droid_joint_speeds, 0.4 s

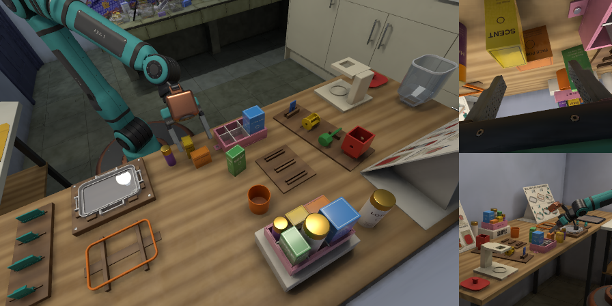R joints -33 -20 133 -39 35 58, 517 197 880, 68 1 -73, -2 100 0, 85. Camera 1004 114 1361, -61 24 -76, 46 88 -10

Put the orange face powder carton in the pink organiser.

[0.05, 0.09, 0.03, -0.10, -0.13, 0.09, 0.23]
